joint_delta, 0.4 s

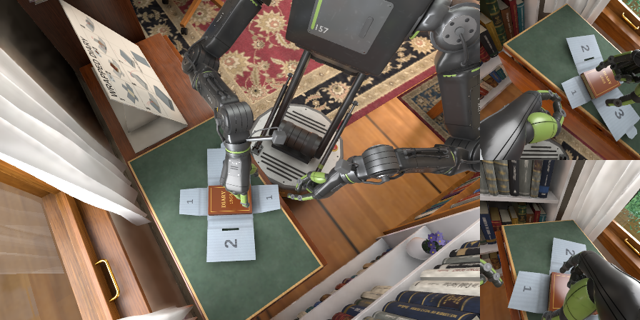R joints 45 23 -48 103 38 -80 48, 504 -5 84, -12 24 -96, 98 21 -7, 50, tips 15 2 124, 15 90 126, 6 44 74, -10 40 66, -21 39 59. L joints 26 43 -39 121 57 -72 95, 398 92 69, -21 -81 -54, -77 -20 60, 0, tips 33 -78 94, 29 -110 121, 6 -40 64, -10 -38 59, -22 -38 55. Torso joints 366. Base. Camera 705 88 798, -34 -21 -92, -49 87 -2

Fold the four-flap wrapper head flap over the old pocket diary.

R482536554485492480605493t500506500i500497500m500500501r500500501l500500501 L500500500500500500499500t500499500i500500500m500500500r500500500l500500500
